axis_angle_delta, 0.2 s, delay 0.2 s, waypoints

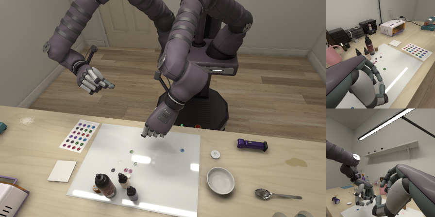R 607 -286 935, 21 85 -48, 75 18 64, 11, tips 16 23 121, 16 62 123, 6 35 80, -9 32 70, -22 32 62. L 670 -148 819, -26 -35 -90, -92 38 12, 0, tips 17 -29 121, 17 -53 123, 7 -35 76, -9 -32 67, -22 -32 60. Camera 1041 -12 1338, -66 -15 -73, -18 98 -4

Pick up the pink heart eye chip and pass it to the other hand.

right position: 1.3 4.3 0.0; rotation: 0.54 -0.84 -0.05 6.1; thumb: 0.0 0.0 0.0; index: -0.1 -0.1 0.0; middle: 0.0 0.0 -0.1; ring: 0.0 0.0 0.0; little: 0.0 0.0 -0.1
left position: -0.3 1.5 3.0; rotation: -0.77 0.60 0.24 20.9; gripper: 0.1; thumb: 0.0 0.0 0.0; index: 0.0 0.1 -0.1; middle: 0.0 0.0 0.0; ring: 0.0 0.0 0.0; little: 0.0 0.0 0.0
